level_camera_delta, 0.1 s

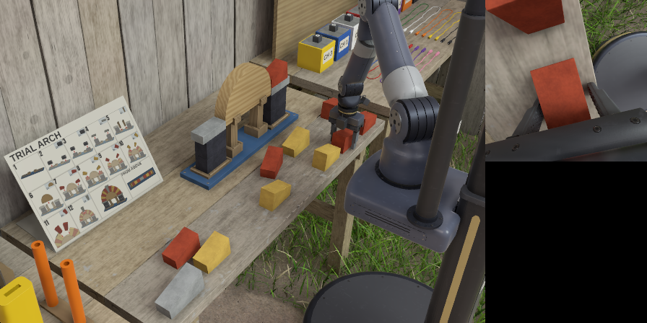R 363 1181 1739, 0 100 0, 81 0 -59, 69. Base. Camera 1197, 0 59 81, 100 -1 0

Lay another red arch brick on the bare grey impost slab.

R501500500500500500472 B500500500
